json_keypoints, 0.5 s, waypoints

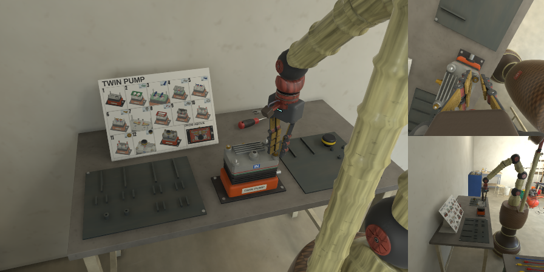R 460 69 971, 0 -1 -100, -83 -56 0, 22. Base. Camera -275 417 1582, 80 -12 -59, -15 -99 0
{"arm": {"points": [460.3, 70.1, 1091.0, 477.8, 81.1, 970.9, 442.9, 57.7, 971.0]}, "base": [0.0, 0.0, 0.000]}

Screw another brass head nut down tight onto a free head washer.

{"arm": {"points": [463.6, 77.0, 1090.8, 460.2, 96.9, 970.6, 467.6, 55.5, 970.9]}, "base": [0.0, -0.1, 0.000]}
